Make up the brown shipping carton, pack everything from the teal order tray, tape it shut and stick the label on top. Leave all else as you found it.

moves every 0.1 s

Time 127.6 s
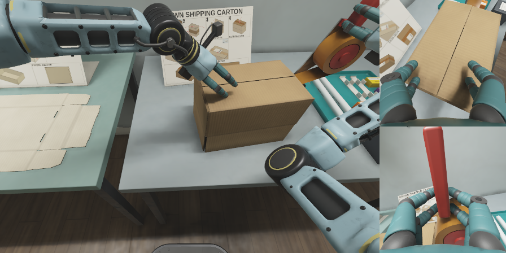C551 R600542370483500599596525516015t517483630i519514630m481518631r481487630e556591293 L519576357557574536553500415092t519554631i519446631m481445631r481555631e422524299 E500552

R442474490506499468500 Lr500498500
R431478488507499462500 Lm500504501
R428485487507499461500
R431493487507499463500
R436500488506499467500e496526473 Lm500504502
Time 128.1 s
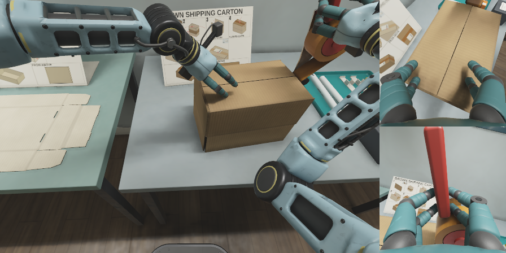C551 R576535366484500599595473515015t517484630i519515630m481518631r481487630e551598287 L519576357557574536553500415092t519554631i519446631m481445631r481555631e422524299 E500552

R439506489506499471500e502526471
R443511490505498475500e502524471
R446514491504498477500e498521472 Lm500504501
R448514491503498480500e494517475 L498504500
R450515491503499483500e492515476 L495501499
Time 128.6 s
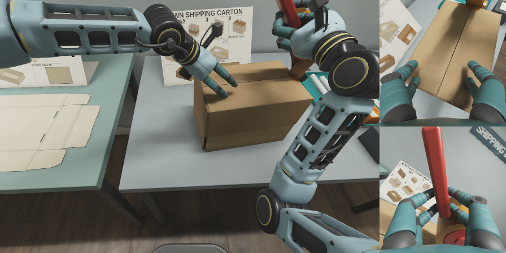C551 R554540362484500599578439513015t517483630i519514630m481518631r481487630e551607276 L519577357557574536553500415092t519554631i519446631m481445632r481555631e422524299 E500552

R453516492502499486500e491513477 L487491498r500498501
R456516492502499487500e492512478 L478479496m500504500
R460516493502499488500e494510479 L472465494m500502500
R463516492502499488500 L470456493m500498499r500501500
R467517493502499489500 L472449493
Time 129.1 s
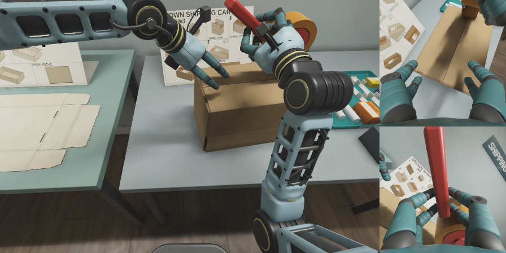C551 R538546359483500599564424511015t517483630i519514630m481518630r481487630e549611267 L510567355557574536553500415092t519554631i519446631m481448632r481553632e416522295 E500552

R469517494502499489500 L475443495m500497499
R469518494502499488500 L479435496
R467519494502500487500 L481429496e496482487
R464522492502500486500 L483427495e501480488
R462524492503499485500t502529485i500459469r500539470 L485429495e504480489
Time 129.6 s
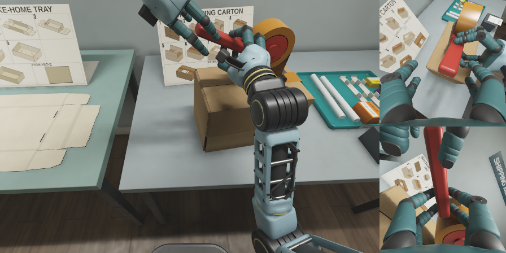C551 R525553357484500599548413508015t517483630i519514630m481518630r481487630e549614260 L502541354557574535553500415092t519554631i519446631m481446631r481554632e411516289 E500552

R460526491503499484500 L488439496
R460527492503499483500 L494452497
R460526492502499485500 L506468500
R461524492502499486500 L520481502
R461521492502499489500 L540489506
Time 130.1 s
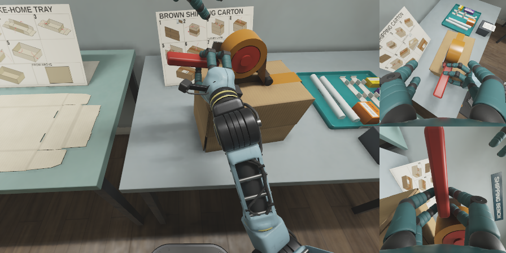C551 R510563354483500599526404504015t518483630i519514630m481518630r481487630e548616253 L503526354557574535552500415092t519554631i519446631m481446631r481554632e416511288 E500552

R460518492502499491500e494500496 L556493508
R457515491501499493500e495499503 L566495510
R455513491501499494500e498497510 L568499510
R454512490501499494500e499495517 L564509510
R453510490501499495500e501493523 L558523508
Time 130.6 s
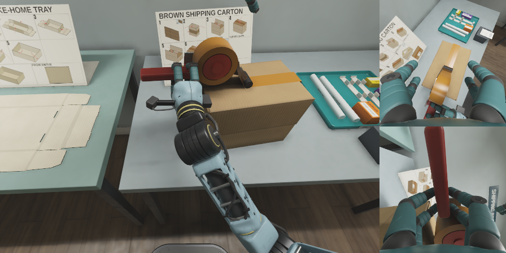C551 R492569351483500599514401502015t518483630i519514630m481518630r481487630e545616254 L527526358557575534552499415092t519554631i519446631m481446631r481554632e438510293 E500552

R454510490501499495500e502492529 L551542508
R457510491e501490531 L545558507
R462510492500500497500e500489530 L535570505
R467509493500500497500e499488527 L526576503
R471508494500500497500e498488523 L517583501
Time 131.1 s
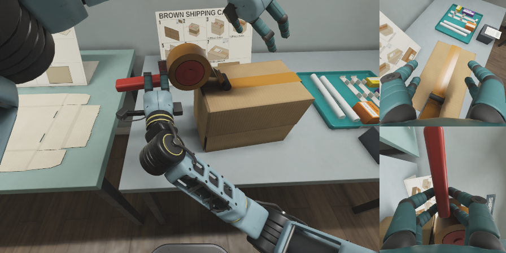C551 R476573348483500599507400501015t518483630i519514630m481518630r481487630e546612265 L542549361557574535553500415092t519554631i519446631m481446631r481554632e449517297 E500552

R475508495500499497500e495491516 L510586500
R478507495500499497500i499459470m499455466e493493510 L506579499
R479507495500499498500e493493510 L503566498
R480505495500499499500e493491513 L501545498
R480505495500499499500e492491512 L500528498
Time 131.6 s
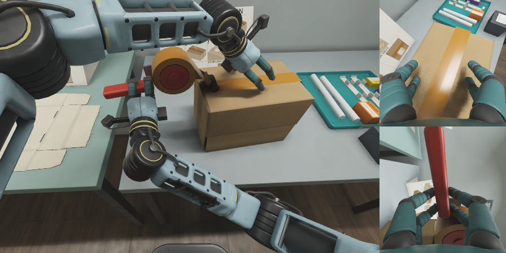C551 R468576347483500599501400500015t518483630i519514630m481518630r481487630e543608271 L544576361557574535553500415092t519554631i519446631m481446631r481554632e448526301 E500552

R486503497 L500514498
R492501498500500501500 L500506498
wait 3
R500500500
hold
Lm500500501
R501501501 Lr500499500
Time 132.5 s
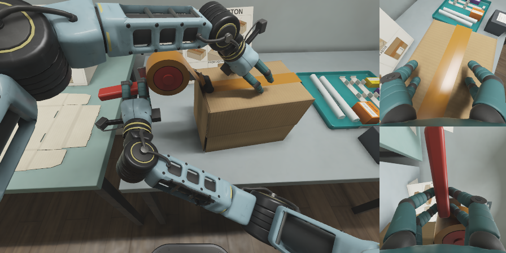C551 R465577347483500599499400500015t518483630i519514630m481518630r481487630e542607273 L544577362557574535553500415092t519554631i519446631m481446631r481555631e448527302 E500552

hold
hold
Ri499459470r499539471
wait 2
R500500500e502499503
Ri499459470m499455465r499539471e505495511
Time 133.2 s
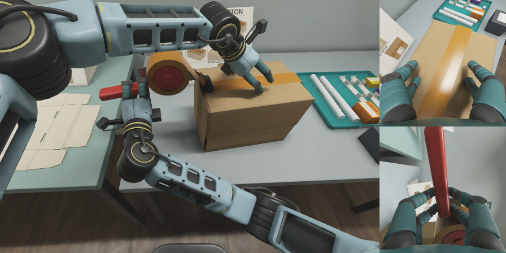C551 R465577347483500599499400500015t518483630i519514630m481518630r481487630e542607273 L544577362557574536553500415092t519554631i519446631m481446631r481554631e448527302 E500552

Re509491517 Lm500499500
R496500499e505489517
R490501498
R483501497500499501500
R478500496
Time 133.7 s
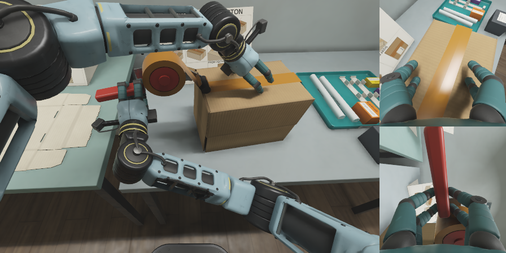C551 R462577346483500599498400499015t518483630i519514630m481518630r481487630e542603278 L544577362557574536553500415092t519554631i519446631m481446631r481554631e448527302 E500552

R480500496
R485501497e489494503
R495502499499500502500i499459469m499455465r499540470e498494507
R503503500i499459469m499456466r499541469e506495509
R510502501t500529484i499459469m499459468r499544467e511497508
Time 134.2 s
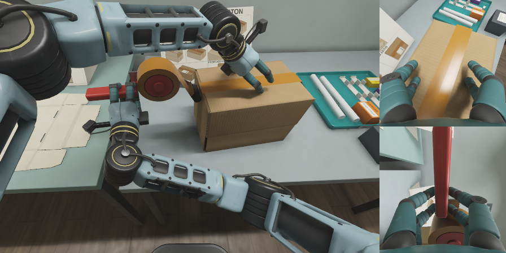C551 R458578345483500599500400500015t519484630i519515630m481514629r481483631e539601280 L544577362557574536553500415092t519554631i519446631m481446631r481554631e448527302 E500552

R513501502
R513502502
R512505503i499458469m499460468r499545467 Lm500499499
R509508502i499459469m499460469r499545467
R507511501
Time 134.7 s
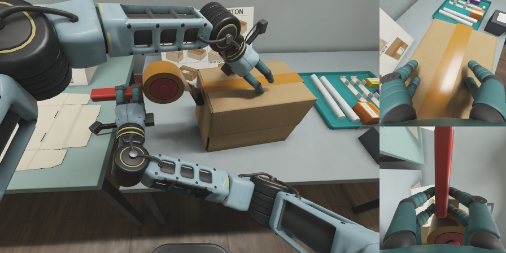C551 R461580346482500598502400501015t519484630i519515630m481513629r481482631e543601280 L545577362558574536553500415092t519554631i519446631m481446631r481556631e449527302 E500552

R506513501 Lr500497501
R505513501
R504511501 Lr500496501
Lm500500501
R501503500500501500500 Lr500495501
